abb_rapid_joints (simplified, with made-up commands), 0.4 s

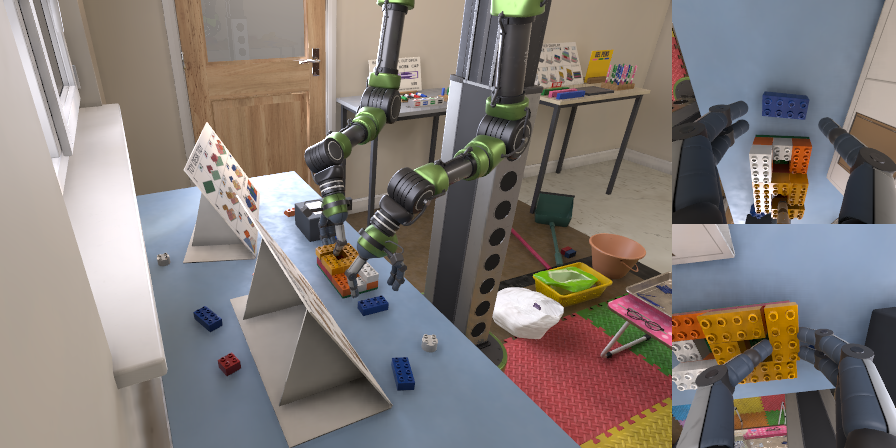R joints -36 6 81 32 -65 119, 420 87 56, 1 -4 -100, -2 -100 4, 26, tips 0 -21 145, 12 22 146, -12 22 146. L joints 16 -16 104 16 -50 155, 413 295 62, 0 0 -100, 100 -4 0, 78, tips 0 48 145, 12 -47 147, -12 -47 147. Torso joints 705. Base. Camera 842 1001 660, -38 -80 -47, -91 42 1
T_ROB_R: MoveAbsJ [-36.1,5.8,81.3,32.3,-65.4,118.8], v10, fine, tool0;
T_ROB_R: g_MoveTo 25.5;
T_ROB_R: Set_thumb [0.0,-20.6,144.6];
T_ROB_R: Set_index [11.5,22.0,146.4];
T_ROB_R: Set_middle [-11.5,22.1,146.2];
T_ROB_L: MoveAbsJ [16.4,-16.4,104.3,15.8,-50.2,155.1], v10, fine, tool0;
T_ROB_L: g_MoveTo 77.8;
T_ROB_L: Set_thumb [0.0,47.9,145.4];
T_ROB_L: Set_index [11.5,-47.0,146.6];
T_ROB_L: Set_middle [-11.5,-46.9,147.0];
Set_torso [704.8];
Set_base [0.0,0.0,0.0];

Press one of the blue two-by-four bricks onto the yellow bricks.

T_ROB_R: MoveAbsJ [-36.8,6.2,80.8,32.2,-65.4,119.0], v20, fine, tool0;
T_ROB_R: g_MoveTo 10.9;
T_ROB_R: Set_thumb [0.0,-0.4,136.6];
T_ROB_R: Set_index [11.5,3.3,139.6];
T_ROB_R: Set_middle [-11.5,4.3,139.4];
T_ROB_L: MoveAbsJ [16.4,-14.7,96.9,17.1,-45.1,152.4], v80, fine, tool0;
T_ROB_L: g_MoveTo 64.6;
T_ROB_L: Set_thumb [0.0,36.9,145.4];
T_ROB_L: Set_index [11.5,-38.4,146.6];
T_ROB_L: Set_middle [-11.5,-39.0,147.0];
Set_base [0.2,0.0,0.0];
